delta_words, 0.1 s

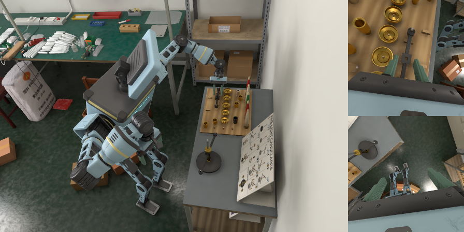R -227 1031 735, 0 100 0, -58 0 -82, 110. L 139 1391 1451, -12 81 -57, -98 0 20, 41. Base. Camera 1445, -9 73 67, 99 12 0

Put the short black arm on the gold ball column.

R right 0 tipaway 0 L left 1 down 13 near 6 tipaway 0
